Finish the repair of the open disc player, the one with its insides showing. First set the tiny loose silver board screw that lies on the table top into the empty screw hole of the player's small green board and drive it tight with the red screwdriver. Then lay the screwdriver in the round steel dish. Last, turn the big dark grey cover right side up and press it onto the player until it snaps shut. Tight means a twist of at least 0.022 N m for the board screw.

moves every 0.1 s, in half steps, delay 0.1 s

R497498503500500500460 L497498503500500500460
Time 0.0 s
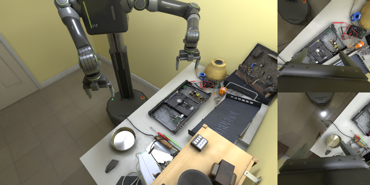C546 R439639383500600500600500499110e413611446 L566652445500600500600500499110e580588517

R493500504501502484460 L481498476497492506460
R485498507504506462460 L456496433493478516460
R476494510503506448500 L442496405492472520500
R471490513502506443460 L436494399493472518500
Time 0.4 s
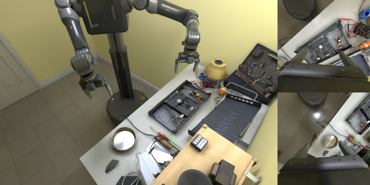C546 R437638384524597501597477496088e404616447 L559652432490599496599510512096e575602507

R468486519500506442460 L436492402495472517460
R466478526499506443471 L440490406497474514460
R475480523499506458500 L441490409500476511460
R489490514500502480500 L438488409503476508500
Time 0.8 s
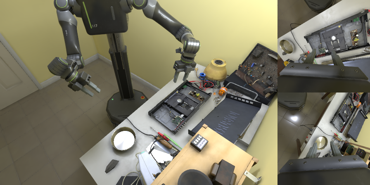C546 R431635387556583499582444492044e389624450 L547650412481598492593521529046e565613491

L436486411504474507500
L435486412507474504500
L431484416508476500500
L428480419508476494500
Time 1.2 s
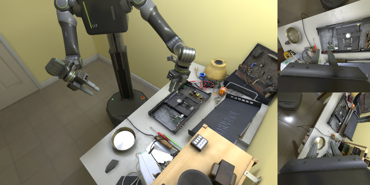C546 R431635388560580499580440492045e385626452 L531648390478597493584522550027e544618463

L427476423510476490500
L425474428510474484500
L425470430510474479500
L425466433508474474500
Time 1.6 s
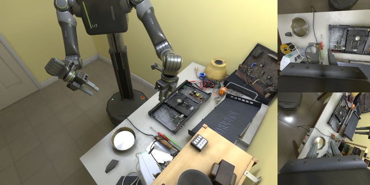C546 R430635388560580499580440492045e385626452 L515642372490599498574509567027e523612443

L445472453505482477500
L477486483501492487500
hold
hold
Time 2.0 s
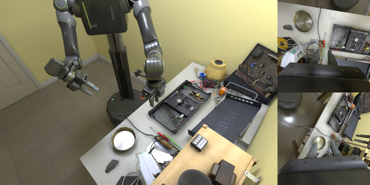C546 R430635388560580500580440492045e386626452 L508639366500600501568499573027e512606436

hold
hold
L497498503
R493498502 L496496504
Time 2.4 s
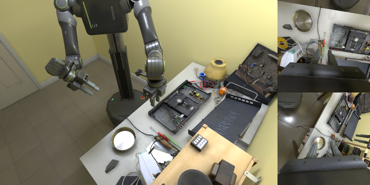C546 R431635388560580500580440492045e386626452 L508639366500600500568500573027e512606436

hold
hold
L499498504
hold
R500500503
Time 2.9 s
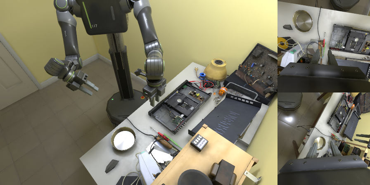C546 R430635388560580499580440492045e385626452 L508639366500600500568500573027e512607436

R500506503 L499504504
R497514503e499512496 L499514504e499510496
R497522503e497524494 L499524504e497522494
R499532501e497532494 L499530501e497530494
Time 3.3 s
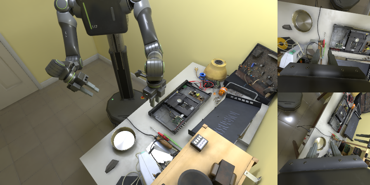C546 R430638388560580499580440492045e385629452 L508643367500600500568500573027e512610436

R499540501e499536496 L499538501e497532494
R500548503e500540500 L500548503e497538497
R500548503e500540500 L499548504e497538497
R499542504e499538499 L497542503e497536497
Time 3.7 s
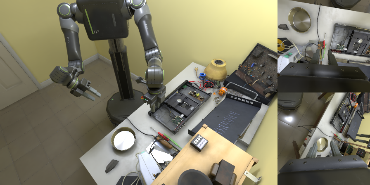C546 R430649388560580499580440492045e385639453 L508653366500600501568500573027e512620437

R497538503e497536497 L497536503e497534494
R497538503e499536496 L499536501e499534496
R499540501e499538496 L499538501e499536496
R500542503e499540496 L500540503e499536496
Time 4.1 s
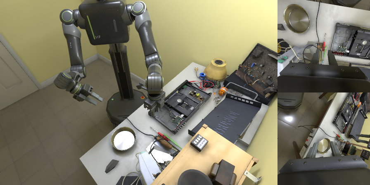C546 R430658388560580499580440492045e385648453 L508662366500600500568500573027e512629436

R500542503e499540496 L499540504e497538497
R499540501e499538496 L499542504e497538497
R499538501e499536496 L497538503e499536496
R497538503e499538496 L499538501e499534496
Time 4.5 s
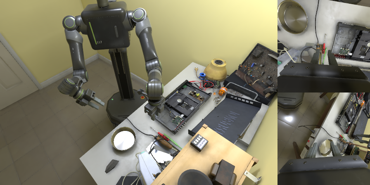C546 R430666388560580499580440492045e385655452 L508671366500600500568500573027e512636437

R499540504e497538497 L499538501e499536496
R500540503e499538496 L500538503e499536496
R500538503e499538496 L500538503e499536496
R499540501e499538496 L499540504e497538497
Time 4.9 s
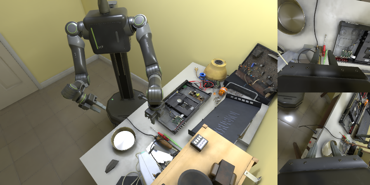C546 R430675388560580499580440492045e385664452 L508679366500600500568500573027e512645436

R499540501e497538497 L499540504e497536497
R499538501e497538497 L497538503e499534496
R497538503e497538497 L499538501e499534496
R497540503e497538497 L499538501e499536496
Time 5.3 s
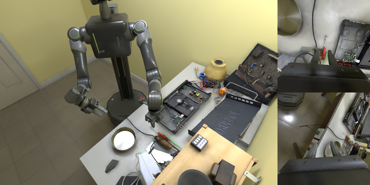C546 R430686388560580499580440492045e385676452 L508690366500600500568500573027e512657436

R500536503e499538496 L500534503e499536496
R500528503e498534493 L500526503e500532494
R500516503e498522493 L500516503e499520496
R499506501 L499506504
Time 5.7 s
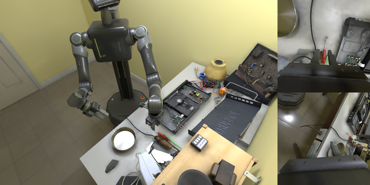C546 R430692388560580500580440492045e385684452 L508696366500600500568500573027e512664436

hold
hold
hold
L499500501
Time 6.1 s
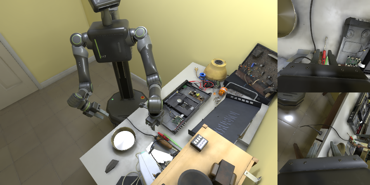C546 R430692388560580499580440492045e385684452 L508696366500600500568500573027e512664436

hold
hold
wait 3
L497524509500500500497
L497548514
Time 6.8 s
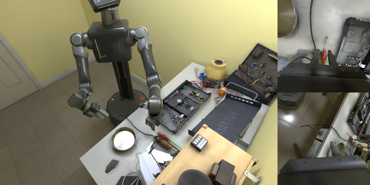C546 R430692388560580499580440492045e385684452 L508697366500600500568500573027e512664436

L497552514
L497542511
L497528509
L499518504
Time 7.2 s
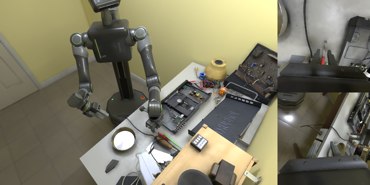C546 R430693388560580499580440492045e385684452 L508708369500600501568499573024e512670440

L499514501
L499512501
hold
L500504503
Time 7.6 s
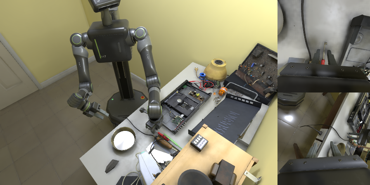C546 R430692388560580499580440492045e385684452 L508711369500600500568500573024e511671441

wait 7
L500500503
L500496503500500500476
hold
hold
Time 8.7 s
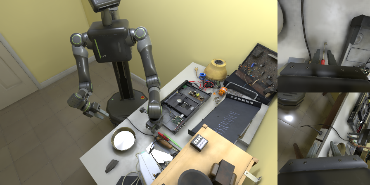C546 R430693388560580500580440492045e385684452 L508711369500600500568500573024e511671441

hold
hold
hold
hold
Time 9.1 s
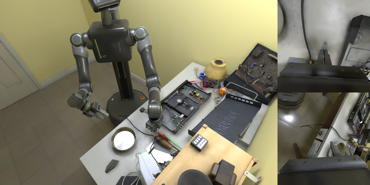C546 R430692388560580499580440492045e385684452 L508710369500600500568500573002e511671441

hold
hold
hold
L500496503
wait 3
L499462501
L496430501
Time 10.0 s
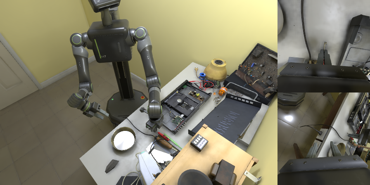C546 R430693388560580500580440492045e385684452 L508707369500600500568500573002e512670440

L479426502497508506500
L458440504495518511500
L428452503493532518500
L403464506492542526500
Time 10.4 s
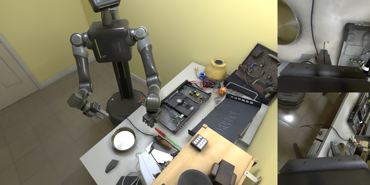C546 R430693388560580499580440492045e385684452 L499694369491600497577509563002e510667438

L388470515491548530500
L384474525489550534500
L385482533492550537500
L388490541494548538500
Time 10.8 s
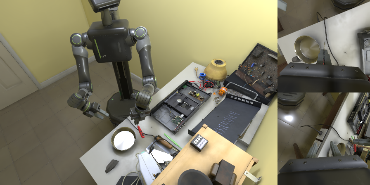C546 R430693388560580500580440492045e385684452 L477689372469595497589530533002e505669438

L392504548494542538500
L396518555494536538500
L405530561494528538500
L412538565495520537500
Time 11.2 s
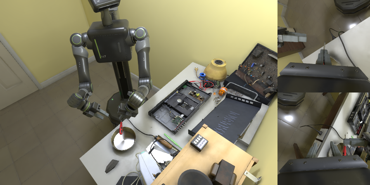C546 R430693388560580500580440492045e385684452 L453691382444583505583556504002e497676443

L419546566498510537500
L430546563498502534500
L460528539499500521500
L487508513
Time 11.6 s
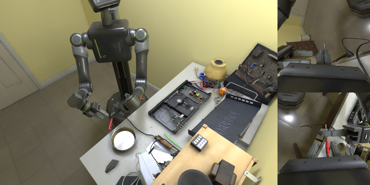C546 R430692388560580499580440492045e385684452 L436701396424565507565576497002e489691460

hold
L501498501
hold
hold
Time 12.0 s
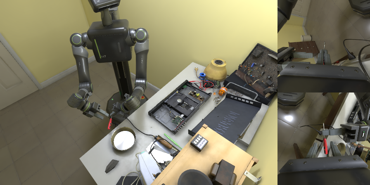C546 R430693388560580499580440492045e385684452 L436701396424565508565576497002e489691460

hold
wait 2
R516514498499502499500
R528530494497502500500
R530532495497500500500
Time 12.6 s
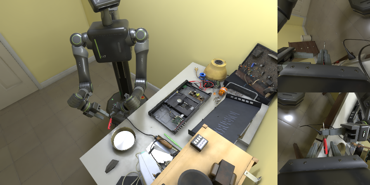C546 R431694388560580499579440492045e386684452 L436701396424565508565576497002e489691460

R524526498
R518524501
R516522501
R510512501
